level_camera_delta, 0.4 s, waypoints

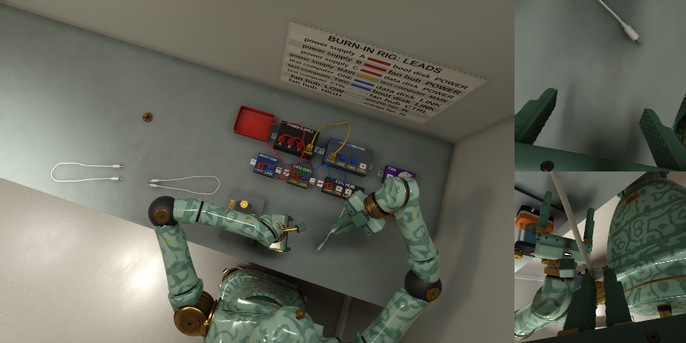R 236 969 20, -60 69 -40, 61 6 -79, 10. L 116 1174 5, 41 91 -4, -10 0 -100, 90. Base. Camera 1272, 1 98 19, 100 -1 0

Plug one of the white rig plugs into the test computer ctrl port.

R487445503520518505491 L501500500500500501500 B500500500
